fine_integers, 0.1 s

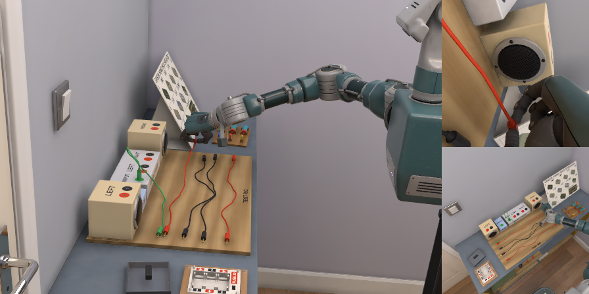R 648 -443 60, 15 -60 -79, 99 8 13, 2, tips 19 33 107, 20 55 109, 6 45 63, -10 41 57, -22 41 51. Base. Camera 379 1306 776, 10 -92 -38, -99 -13 6
64754,-44283,6019,17651,18288,-4657,165,1860,3304,10712,2030,5473,10920,640,4465,6294,-961,4136,5682,-2164,4121,5115,0,0,0

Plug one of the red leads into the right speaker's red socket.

63437,-45260,8355,19497,17614,-3199,0,1847,4057,10210,2149,4218,10119,641,4400,6342,-1060,4209,5597,-2131,4121,5104,4,-20,0
